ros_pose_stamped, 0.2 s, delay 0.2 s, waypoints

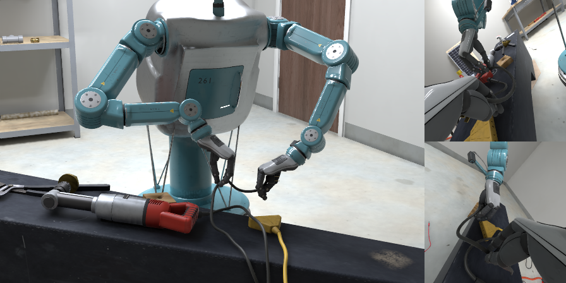R 479 -119 515, -2 -1 -100, 82 57 -2, 4, tips 14 32 126, 20 52 126, 1 52 127. L 513 6 459, -14 -19 -97, 5 98 -20, 0, tips 13 -58 117, 21 -42 120, 4 -48 124. Camera 1961 -900 1101, -86 43 -27, 45 89 0
right_pose: {position: {x: 0.4792, y: -0.1191, z: 0.5152}, orientation: {x: -0.465, y: -0.886, z: 0.008, w: 0.007}}
right_gripper: {position: 0.0042}
right_thumb: {thumb_x: 0.0143, thumb_y: 0.0325, thumb_z: 0.1258}
right_index: {index_x: 0.0201, index_y: 0.0517, index_z: 0.1258}
right_middle: {middle_x: 0.0009, middle_y: 0.0516, middle_z: 0.1270}
left_pose: {position: {x: 0.5127, y: 0.0062, z: 0.4591}, orientation: {x: -0.031, y: -0.992, z: 0.099, w: 0.065}}
left_gripper: {position: 0.0000}
left_thumb: {thumb_x: 0.0135, thumb_y: -0.0575, thumb_z: 0.1168}
left_index: {index_x: 0.0205, index_y: -0.0423, index_z: 0.1200}
left_middle: {middle_x: 0.0036, middle_y: -0.0480, middle_z: 0.1238}

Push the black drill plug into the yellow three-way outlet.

right_pose: {position: {x: 0.4778, y: -0.1017, z: 0.5245}, orientation: {x: -0.513, y: -0.858, z: 0.031, w: 0.020}}
right_gripper: {position: 0.0000}
right_thumb: {thumb_x: 0.0185, thumb_y: 0.0657, thumb_z: 0.1119}
right_index: {index_x: 0.0191, index_y: 0.0331, index_z: 0.1171}
right_middle: {middle_x: 0.0048, middle_y: 0.0403, middle_z: 0.1202}
left_pose: {position: {x: 0.5170, y: 0.0099, z: 0.4684}, orientation: {x: -0.031, y: -0.992, z: 0.099, w: 0.067}}
left_thumb: {thumb_x: 0.0230, thumb_y: -0.0886, thumb_z: 0.0902}
left_index: {index_x: 0.0185, index_y: -0.0212, index_z: 0.1049}
left_middle: {middle_x: 0.0054, middle_y: -0.0325, middle_z: 0.1132}
